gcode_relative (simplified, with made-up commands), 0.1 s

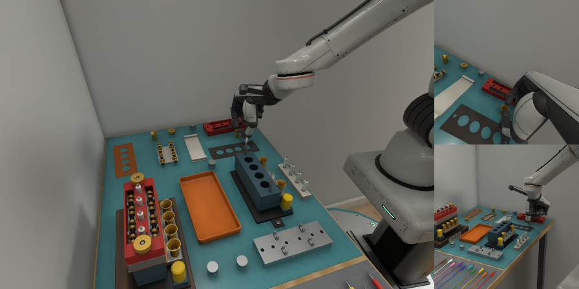R 536 -203 22, 18 -3 -98, 15 -99 5, 4, tips 24 47 155, 26 82 157, 9 62 101, -14 57 90, -30 56 81. Base. Camera 713 451 462, -13 -80 -59, -99 15 1

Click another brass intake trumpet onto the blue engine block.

G91 G1 X-0.3 Y4.6 Z8.6 A0.0 B0.0 C0.0 S0.5
M100 (thumb) 0.3 1.7 -0.5
M100 (index) 0.5 -1.1 0.0
M100 (middle) 0.1 -0.2 -1.5
M100 (ring) 0.1 -0.1 -1.5
M100 (little) 0.2 0.1 -1.5
